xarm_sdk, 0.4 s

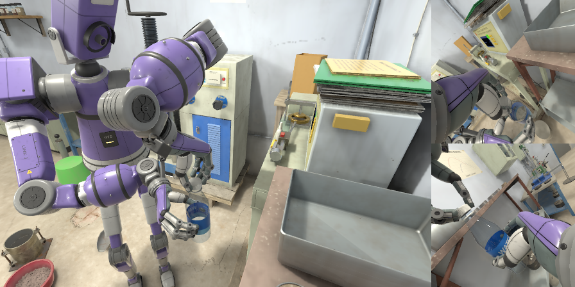R 477 206 14, 60 77 -23, 79 -61 0, 48, tips 15 12 125, 21 75 126, 4 75 125, -12 75 121. L 481 209 134, 0 0 -100, 36 -93 0, 22, tips 17 -27 124, 21 -64 125, 4 -65 125, -13 -60 121. Camera 843 115 442, -81 32 -49, 37 93 -1
right.set_servo_cartesian([477.5, 206.4, 13.6, -179.7, -77.0, 51.8])
right.set_gripper_position(427)
right.move_thumb(15.2, 11.7, 124.6)
right.move_index(20.8, 74.6, 125.8)
right.move_middle(3.8, 75.2, 125.4)
right.move_ring(-12.2, 75.3, 121.3)
left.set_servo_cartesian([480.5, 209.0, 133.5, -179.8, 0.0, 21.3])
left.set_gripper_position(196)
left.move_thumb(16.7, -27.3, 124.3)
left.move_index(21.1, -64.0, 124.8)
left.move_middle(3.7, -64.9, 124.5)
left.move_ring(-12.9, -60.2, 121.5)

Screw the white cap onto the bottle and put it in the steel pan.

right.set_servo_cartesian([477.0, 206.7, 14.4, -180.1, -77.0, 52.3])
right.set_gripper_position(297)
right.move_thumb(15.7, 41.5, 118.7)
right.move_index(20.0, 55.3, 121.3)
right.move_middle(4.3, 68.3, 123.9)
right.move_ring(-11.8, 71.5, 120.6)
left.set_servo_cartesian([480.0, 207.4, 132.8, -179.7, 0.0, -12.5])
left.set_gripper_position(64)
left.move_thumb(17.0, -46.7, 118.3)
left.move_index(19.8, -53.3, 121.0)
left.move_middle(4.7, -56.9, 121.6)
